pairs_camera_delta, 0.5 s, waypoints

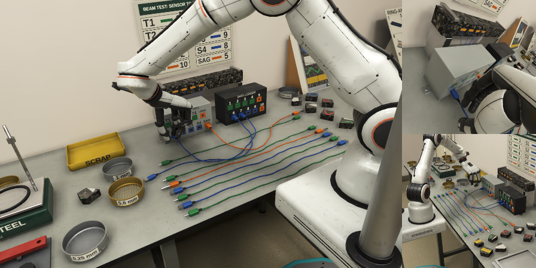R -103 1 962, 6 86 50, 60 -43 67, 19, tips 21 46 177, 33 87 178, 9 86 178, -14 57 94, -30 56 84. Base. Camera 539, -9 -87 -49

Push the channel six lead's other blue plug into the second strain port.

position x=-6 y=+25 z=-43 rotation rx=-2.6 ry=-28.8 rz=-15.8 grip=+1 thumb thumb_x=-1 thumb_y=+0 thumb_z=+0 index index_x=+0 index_y=-1 index_z=+0 middle middle_x=+0 middle_y=+1 middle_z=-1 ring ring_x=+0 ring_y=+0 ring_z=+0 little little_x=+0 little_y=+0 little_z=+0 | base forward=+0 left=+0 turn_left=+0.0
